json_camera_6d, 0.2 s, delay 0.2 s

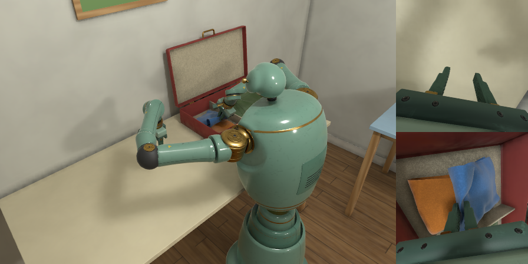R 130 -85 1747, -27 53 81, -60 -74 29, 10. L -190 68 1410, 0 80 60, -63 -47 62, 50. Base. Camera 1037, -4 -82 -57
{"right": {"position": [0.130, -0.085, 1.747], "rotation": [-0.753, 0.409, -0.516, -0.602, -0.744, 0.289], "gripper": 0.010}, "left": {"position": [-0.190, 0.068, 1.410], "rotation": [-0.774, 0.381, -0.505, -0.633, -0.467, 0.617], "gripper": 0.050}, "base": [0.000, 0.000, 0.000]}

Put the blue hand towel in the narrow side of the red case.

{"right": {"position": [0.145, -0.064, 1.740], "rotation": [-0.753, 0.409, -0.516, -0.606, -0.737, 0.300], "gripper": 0.006}, "left": {"position": [-0.190, 0.068, 1.410], "rotation": [-0.775, 0.381, -0.505, -0.633, -0.469, 0.616], "gripper": 0.049}, "base": [0.000, 0.000, 0.000]}
